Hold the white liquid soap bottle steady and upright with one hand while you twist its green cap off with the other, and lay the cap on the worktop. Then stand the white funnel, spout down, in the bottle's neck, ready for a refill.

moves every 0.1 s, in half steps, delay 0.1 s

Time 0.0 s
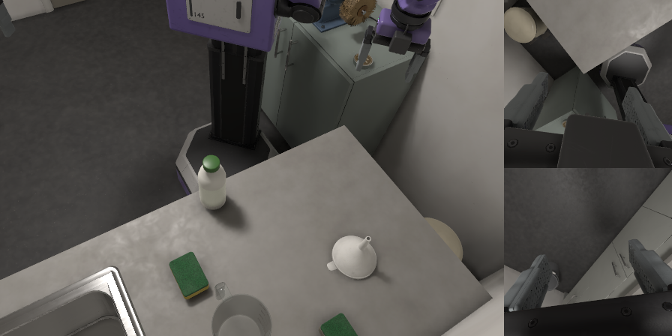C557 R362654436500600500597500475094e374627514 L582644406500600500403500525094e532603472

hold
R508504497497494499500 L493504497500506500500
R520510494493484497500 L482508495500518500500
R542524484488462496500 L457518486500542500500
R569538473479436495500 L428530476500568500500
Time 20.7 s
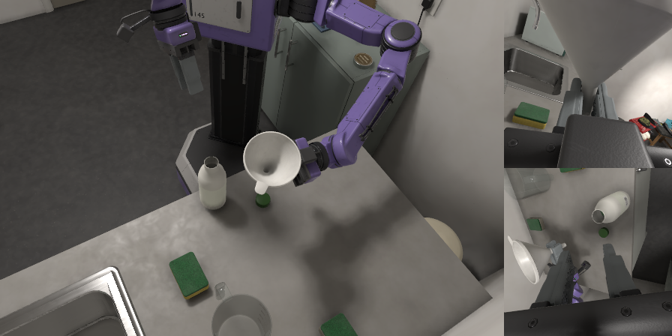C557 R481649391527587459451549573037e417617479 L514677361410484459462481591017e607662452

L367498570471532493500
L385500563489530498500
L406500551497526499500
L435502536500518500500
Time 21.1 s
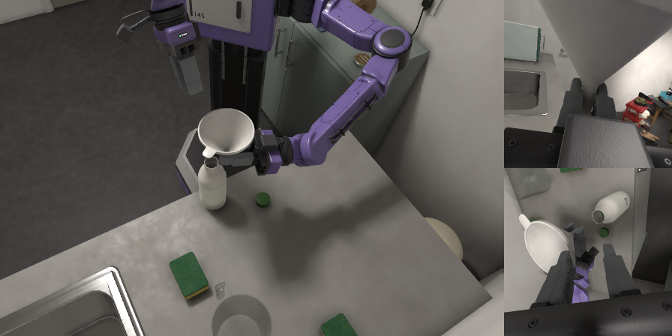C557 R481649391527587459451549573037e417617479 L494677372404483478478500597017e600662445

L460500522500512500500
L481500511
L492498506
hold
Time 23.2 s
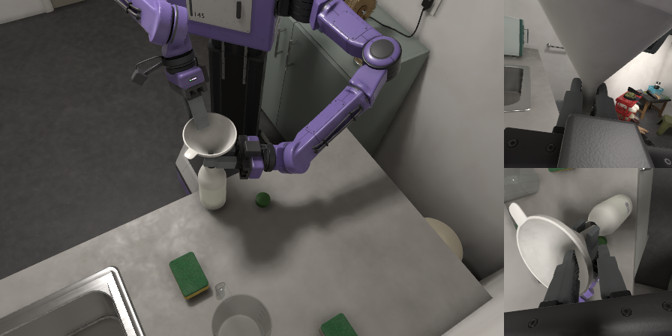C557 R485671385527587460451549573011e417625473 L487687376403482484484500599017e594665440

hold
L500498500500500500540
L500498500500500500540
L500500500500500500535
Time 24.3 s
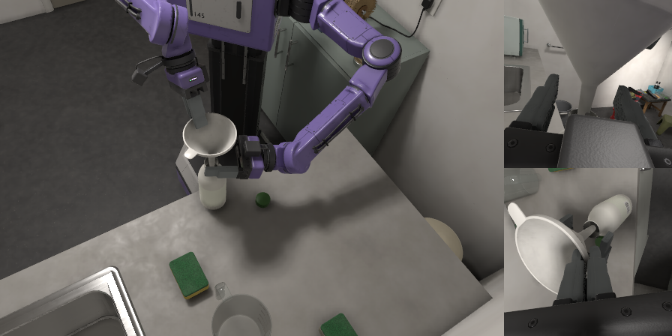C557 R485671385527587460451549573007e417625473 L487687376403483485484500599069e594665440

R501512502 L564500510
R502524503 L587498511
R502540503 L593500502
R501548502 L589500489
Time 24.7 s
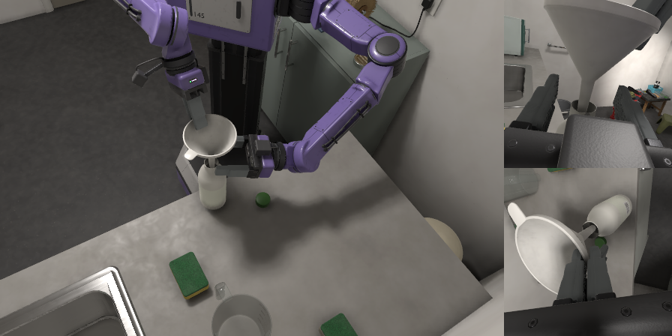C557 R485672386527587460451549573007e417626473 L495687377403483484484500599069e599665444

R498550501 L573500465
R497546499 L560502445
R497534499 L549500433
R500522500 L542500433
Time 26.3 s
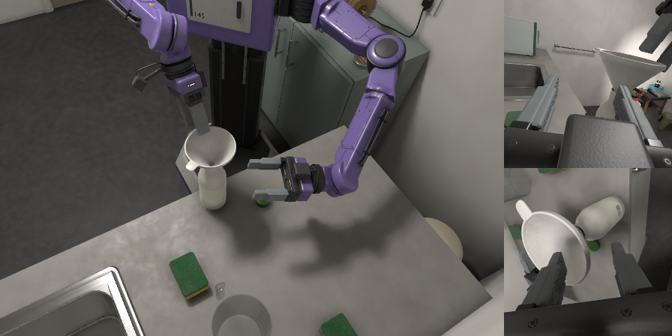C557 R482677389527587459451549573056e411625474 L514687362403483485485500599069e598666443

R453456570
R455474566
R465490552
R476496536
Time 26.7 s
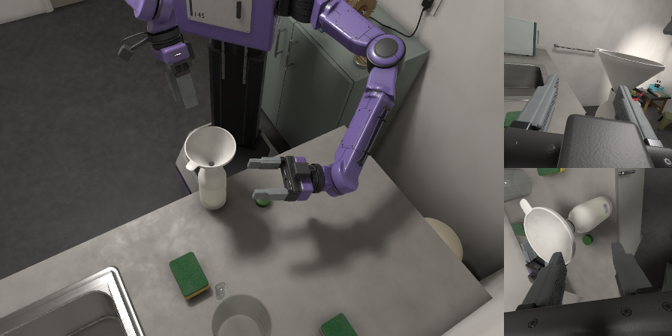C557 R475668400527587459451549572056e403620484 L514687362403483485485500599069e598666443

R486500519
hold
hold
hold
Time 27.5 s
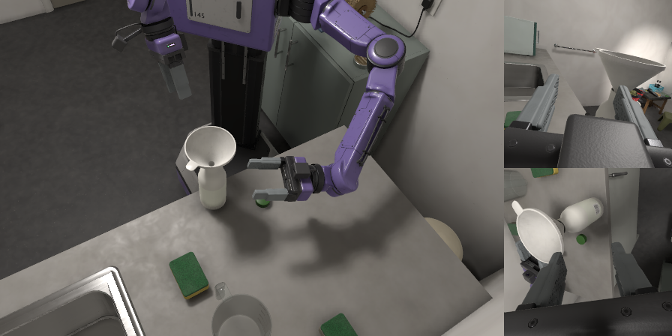C557 R472667405527587459451549573056e399619487 L514687362403483485485500599069e598666443

hold
hold
hold
hold
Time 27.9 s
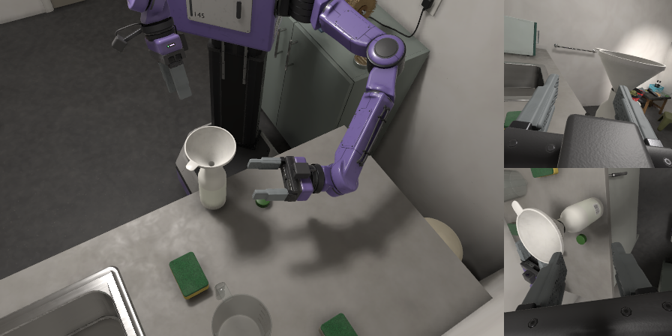C557 R472667405527587459451549573056e399619487 L514687362403483485484500599069e598666443

done
